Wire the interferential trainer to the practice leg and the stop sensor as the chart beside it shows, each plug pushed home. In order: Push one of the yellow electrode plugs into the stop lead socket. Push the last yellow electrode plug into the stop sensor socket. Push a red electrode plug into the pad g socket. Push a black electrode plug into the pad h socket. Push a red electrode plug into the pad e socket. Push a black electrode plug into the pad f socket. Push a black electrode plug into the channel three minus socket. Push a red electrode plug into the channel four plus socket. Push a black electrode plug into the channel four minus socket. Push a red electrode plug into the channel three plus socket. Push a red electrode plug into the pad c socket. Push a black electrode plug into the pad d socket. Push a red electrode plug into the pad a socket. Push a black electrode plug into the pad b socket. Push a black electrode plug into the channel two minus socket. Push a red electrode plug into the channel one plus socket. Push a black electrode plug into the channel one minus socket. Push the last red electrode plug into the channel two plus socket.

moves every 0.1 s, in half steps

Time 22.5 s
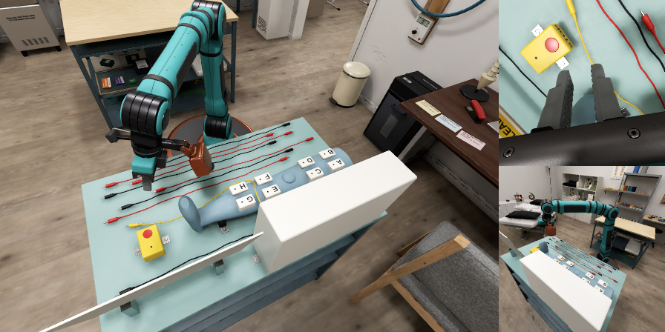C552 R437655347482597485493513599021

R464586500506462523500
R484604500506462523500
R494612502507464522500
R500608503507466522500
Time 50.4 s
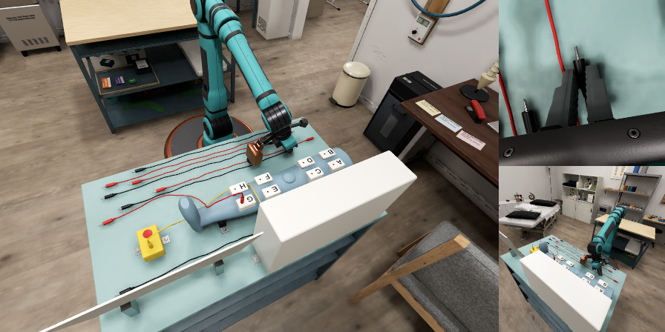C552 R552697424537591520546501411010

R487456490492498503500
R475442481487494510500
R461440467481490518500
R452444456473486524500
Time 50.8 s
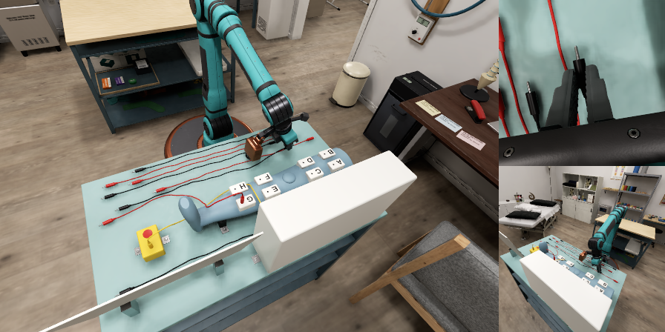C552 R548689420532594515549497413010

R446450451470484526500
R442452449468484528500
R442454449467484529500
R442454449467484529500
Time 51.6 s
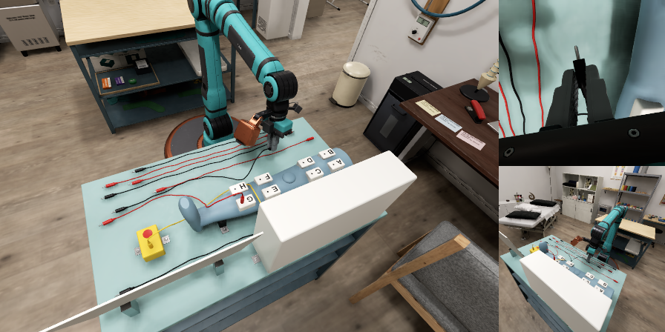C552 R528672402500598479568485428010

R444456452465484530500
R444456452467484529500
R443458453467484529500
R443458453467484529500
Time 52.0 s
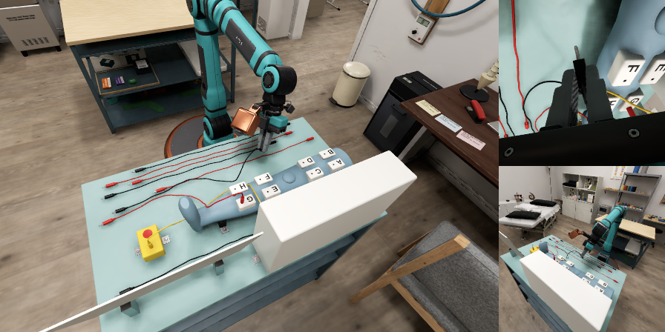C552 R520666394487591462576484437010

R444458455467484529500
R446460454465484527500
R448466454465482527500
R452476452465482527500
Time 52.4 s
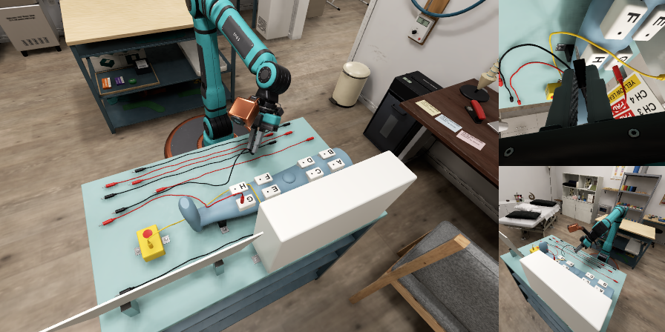C552 R510659386477579443585487448010

R459492448467484529500
R468508444467484529500
R476524440467484529500
R480530439469484525500
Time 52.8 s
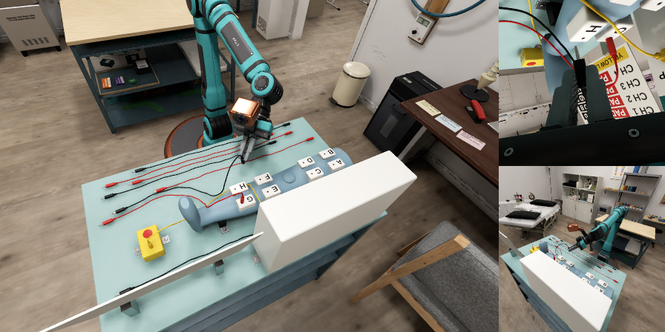C552 R502658375471558424592494461010

R483530442475488520500
R482524445481490515500
R484516451489494509500
R484508457494498505500
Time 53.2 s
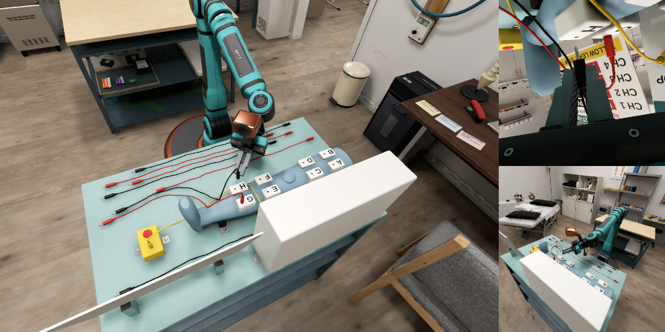C552 R499663364471545415595500468010

R488502469
R491500479
R494498489
hold
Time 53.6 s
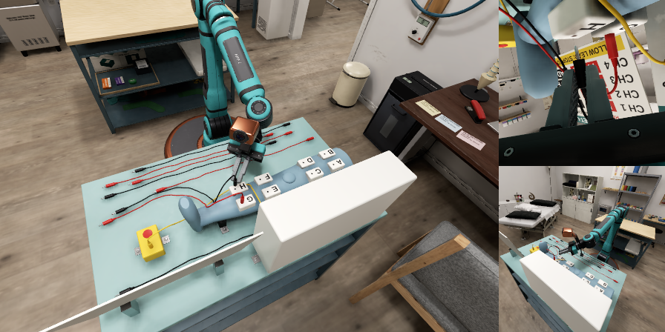C552 R498664359471544415595500467010

hold
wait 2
R501502504
R502506503
R502510503
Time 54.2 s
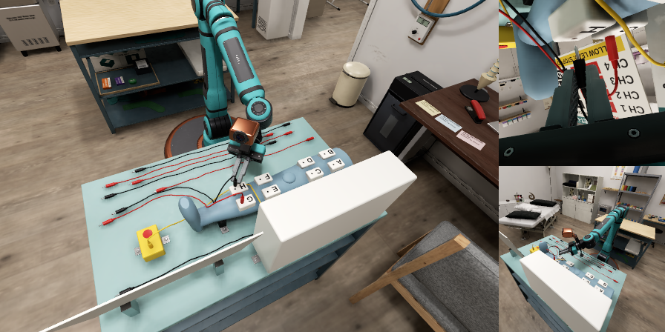C552 R498665359471544415595500467010

R501510502
R500510503
R500510503
R498512501
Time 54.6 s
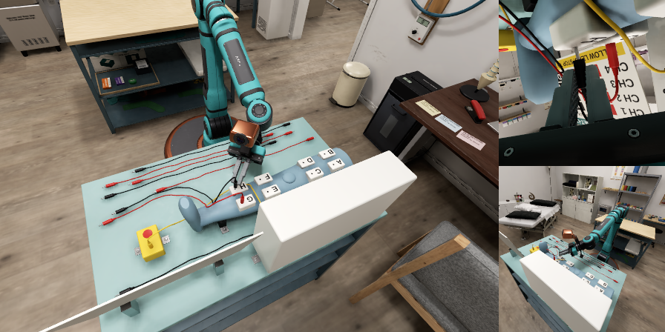C552 R498667359471543415595500467010

R498512501
R498512501
R500514503
R500514503
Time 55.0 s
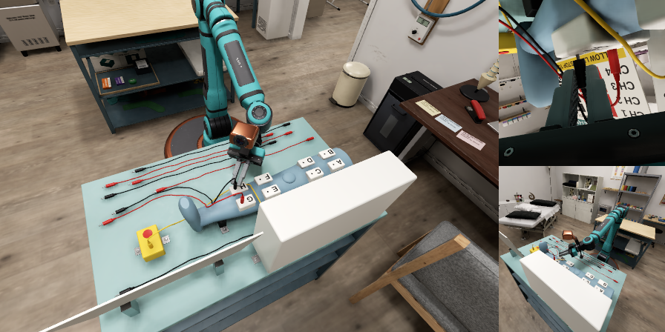C552 R498669359471543414595500467010

R500516503
R498518501
R498518501
hold
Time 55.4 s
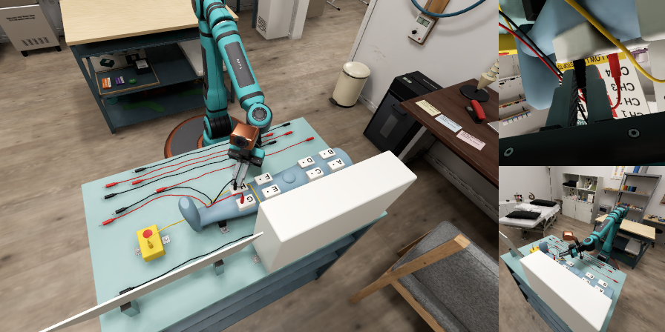C552 R498670359471542414595500468010

hold
R500508503504500499510
R501500504
R501498507
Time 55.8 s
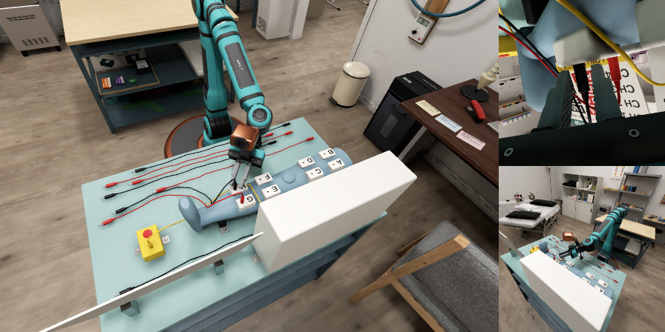C552 R498671359471542414595500468020

R500488510
R504486518502500499500
R508482527503500498500
R513470546506502495500
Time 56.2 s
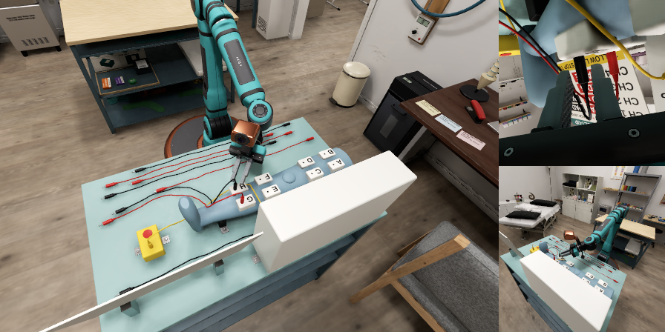C552 R499669363471544415595500467020

R518458562511506491500
R523446571518510484500
R525444574524512479500
R533452574529514475500
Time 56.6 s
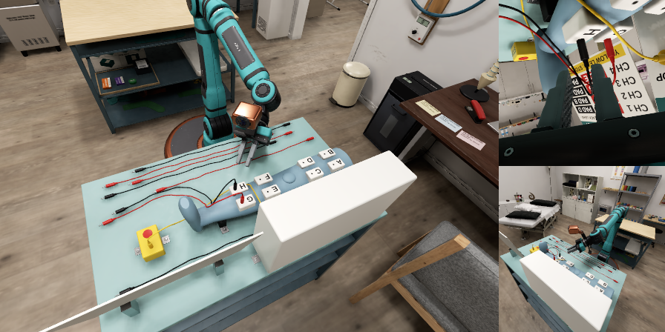C552 R503660375471556422592494461020

R539466571530514474500
R548488567532516472500
R555508563532516472500
R562524563532516472500
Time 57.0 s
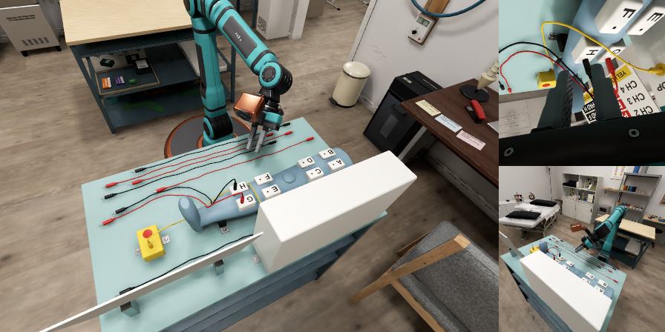C552 R512658387475574437586487451020

R567532562530516474500
R567534562530516474500
R567536562532516472500
R566536560533516474500
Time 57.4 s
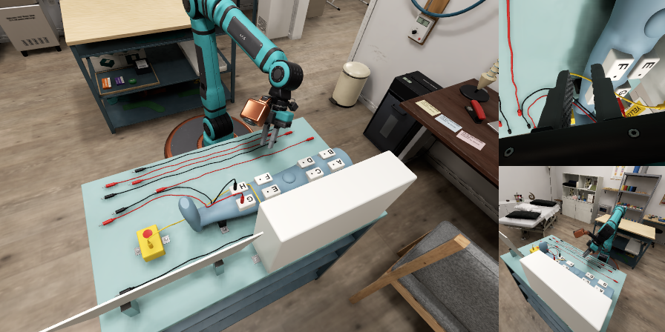C552 R524664398484588454579484440020

R568536561533516474500
R568536561532516472500
R568536561532516472500
R567536562532516472500
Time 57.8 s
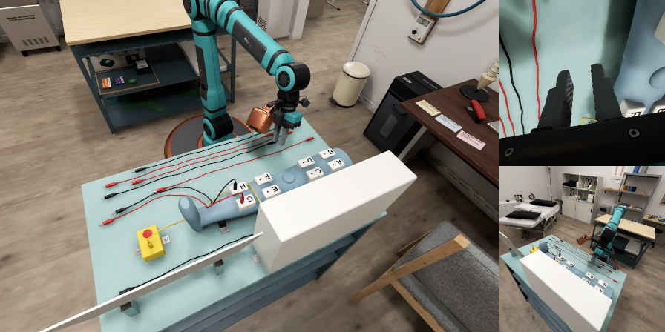C552 R537671409496596474570484430020

R567536559532516472500
R567536559532516472500
R566536560532518472500
R567536562530516474500
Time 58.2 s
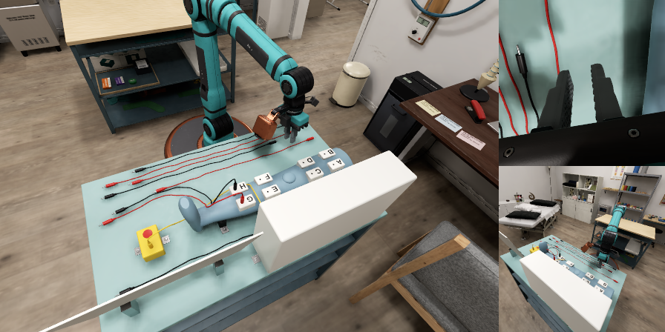C552 R548676418509599490561487422020

R567536562530516474500
R568536561532516472500
R566536558532516472500
R562536556530516474500
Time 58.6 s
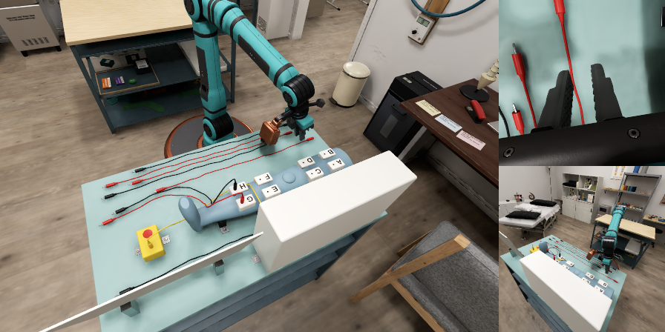C552 R561684430527596509550494414020

R555532551525514477500
R542524541520512484500
R528516526514508489500
R514508514508504494500
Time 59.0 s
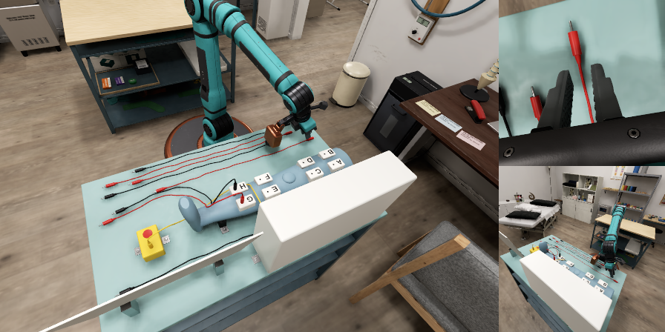C552 R569688437537591518544500410020

R505504506505502496500
hold
hold
hold
R504506505500500500495
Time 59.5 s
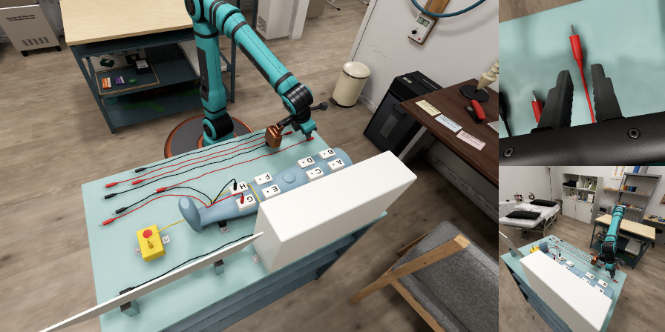C552 R569688437538590519544501410020

R509514508500498500500
R518526514
R524532517498496501500
R525536519
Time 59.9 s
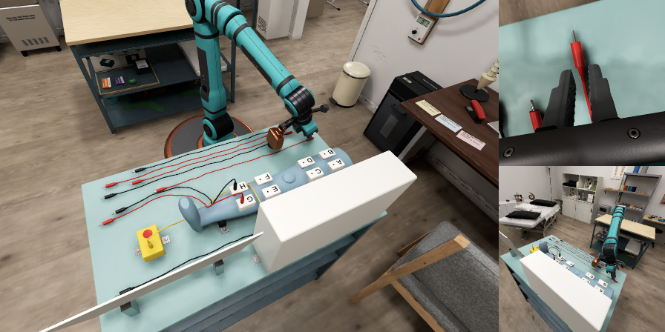C552 R572692439538591519545501411015

R521534517
R514526512
R509516508
hold
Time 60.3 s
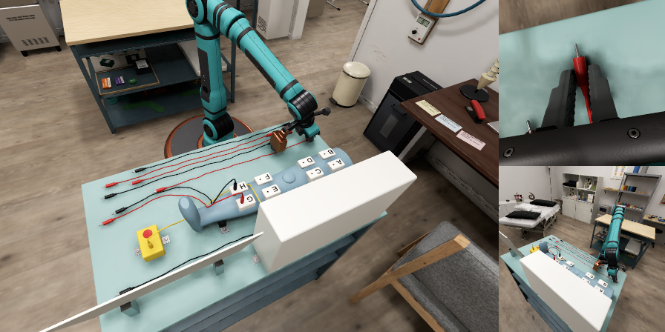C552 R576698441537591519546500411015

hold
hold
R500498500500498500485
hold
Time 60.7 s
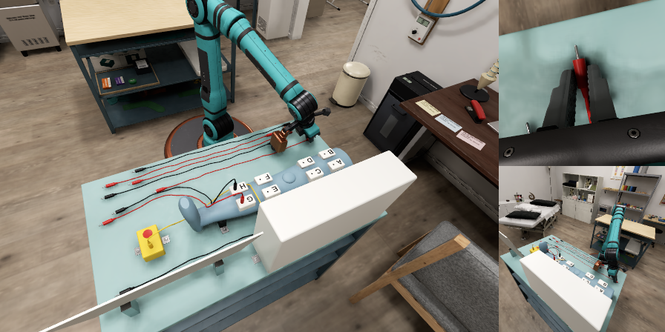C552 R576698441537591520546500411011

hold
hold
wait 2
R497486500
R495472497497500500500
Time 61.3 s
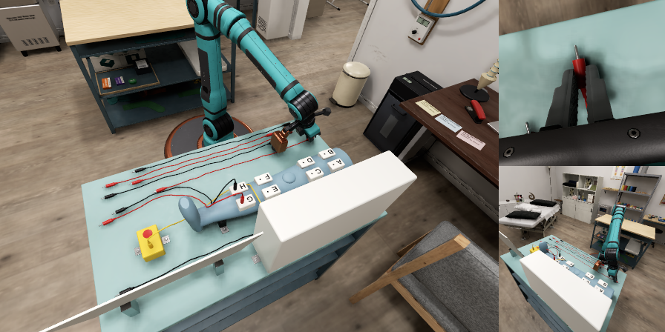C552 R576698441537591520546501411010

R486454486494498505500
R476444473487494510500
R464442454481490518500
R454444439473486521500
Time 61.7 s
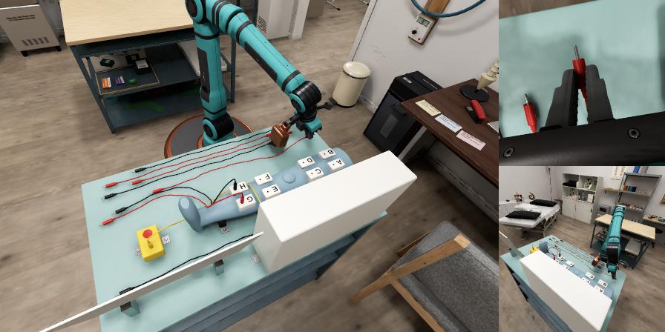C552 R571688435530595513550496414010

R448450431470486526500
R446454428467484529500
R446456428467484529500
R445454427465484527500
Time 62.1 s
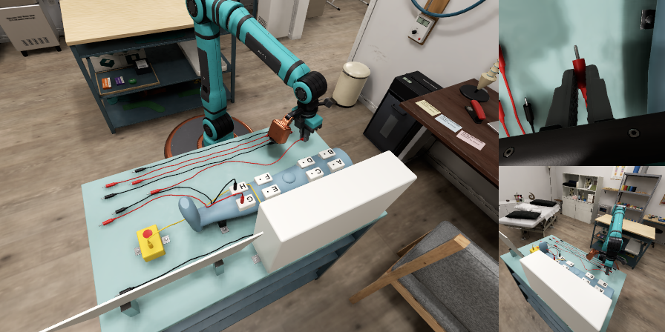C552 R562680422513599496560489421010

R445454427465484527500
R446456428465484530500
R447456430465484530500
R447458430465484530500
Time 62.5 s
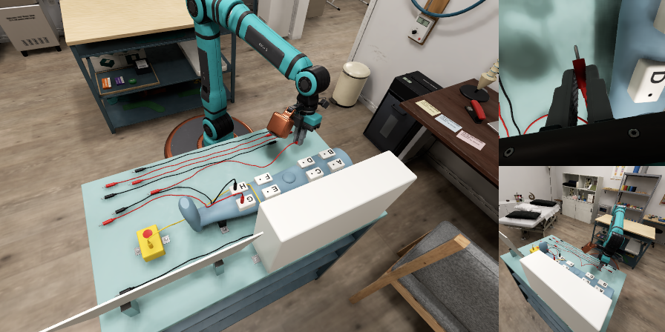C552 R553672409497597476570485430010

R447456430467484529500
R447456430467484529500
R448458431465484527500
R448458434465482527500
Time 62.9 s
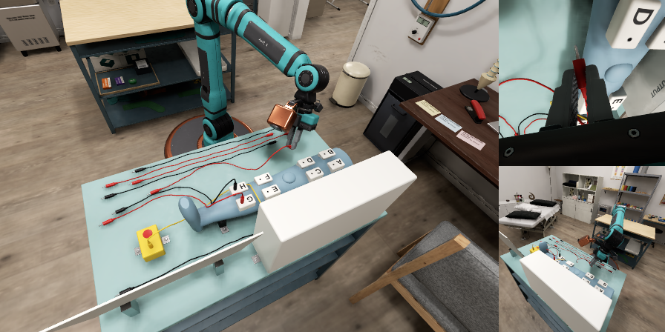C552 R543664397484589456579485440010

R448460434465482527500
R448460434465484530500
R450464433465484530500
R452470433465484530500
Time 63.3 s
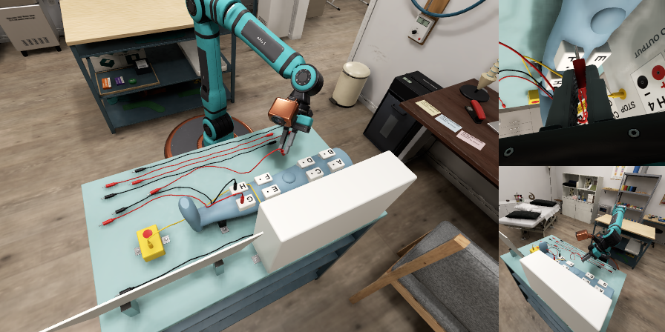C552 R534658384475574438587489452010

R459484433465482527500
R464502432465482527500
R471518431467484526500
R477530432470484526500
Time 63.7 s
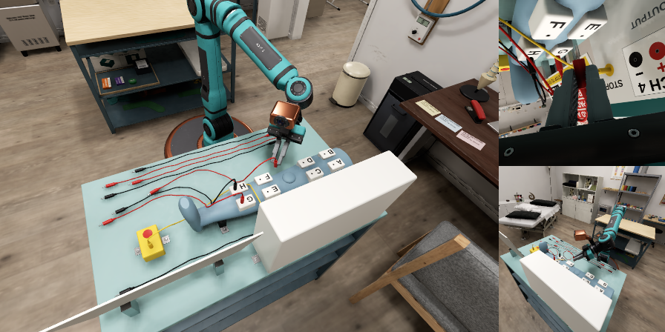C552 R528658372471555422592495462010

R479532435476488521500
R482528438481490515500
R483518447489494509500
R484508457
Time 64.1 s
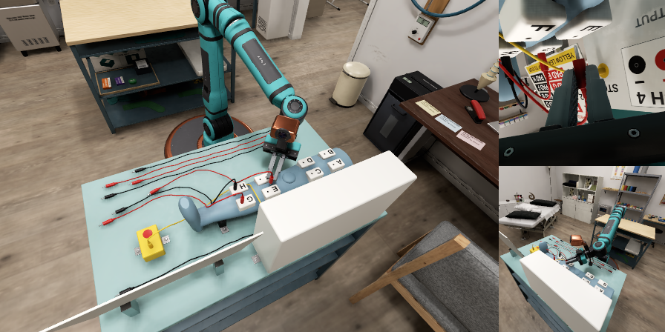C552 R525663361471544415595500468010

R487502467497500502500
R491500479
R494498489
hold
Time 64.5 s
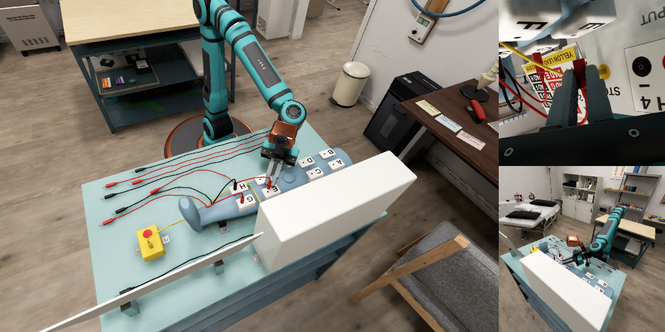C552 R523664357471543415595500468010

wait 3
R501502502
R502506503
R502510503
R501510504
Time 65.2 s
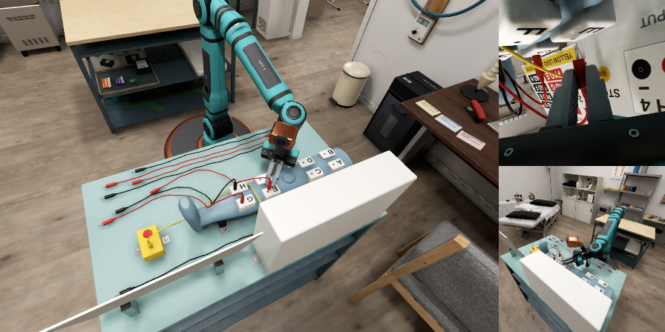C552 R524665357471543414595500468010

R500512503
R498512501
R498512501
R498512501
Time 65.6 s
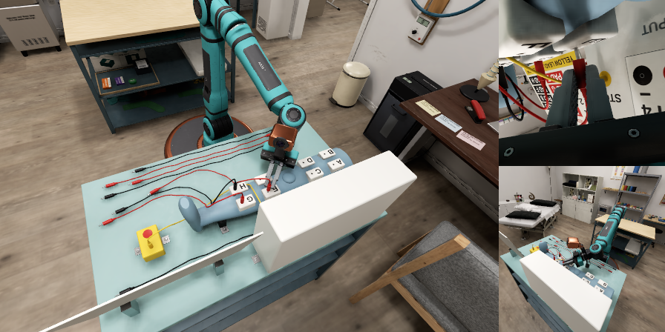C552 R524667357470542414595500468010

R500512503
R500514503
R500514503
R500516500
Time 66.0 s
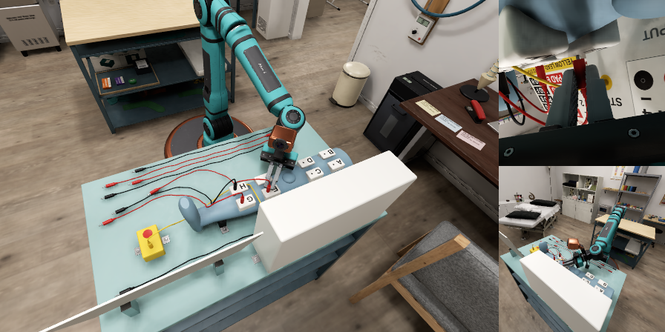C552 R524669357470541414595500468010

R500518500
R500518500
R500516500
hold
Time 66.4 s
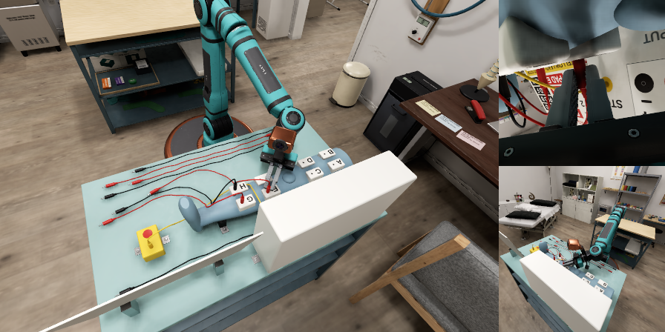C552 R524670357470541414595500467010

hold
R500508503506498498510
R501500504
R502498506
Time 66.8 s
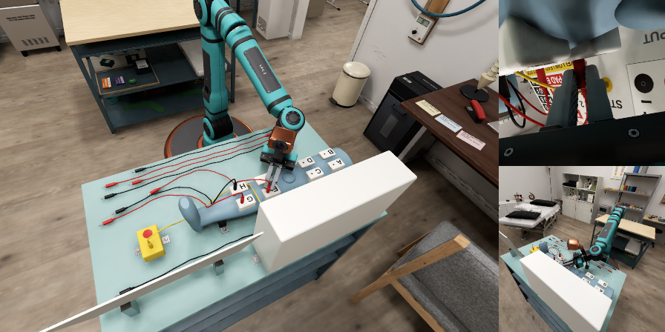C552 R524670357471542414595500468010

R502496509
R505490519
R508482529503500498500
R512474544506504495500
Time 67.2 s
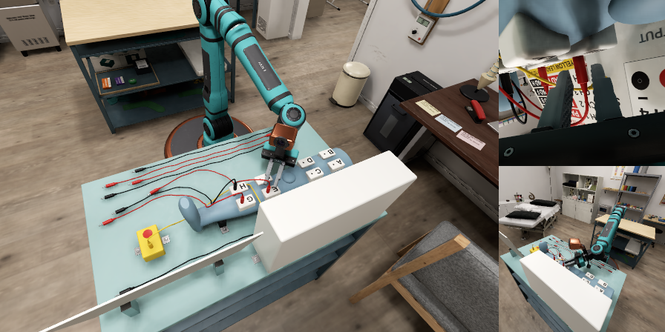C552 R525668360471543415595500468020

R517464553510506490500
R519456559518510484500
R519454559524512479500
R516456556529514475500
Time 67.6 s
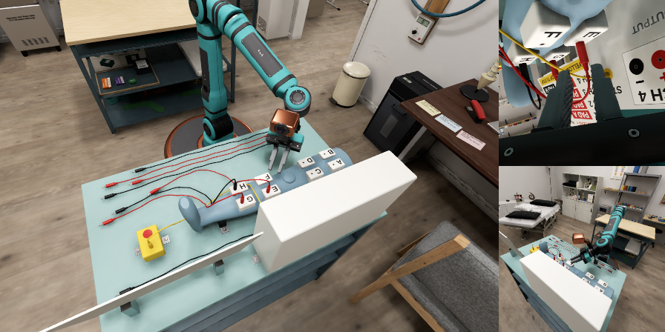C552 R528661371471556422592494462020

R515458554530516474500
R512468554530516474500
R509484557532516472500
R505504558532516472500
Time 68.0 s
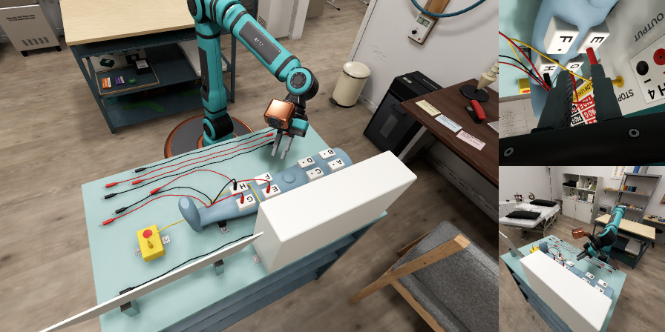C552 R531657380475574437586487451020

R500520558532516472500
R499530560530516474500
R497536561530516474500
R496538562530516474500
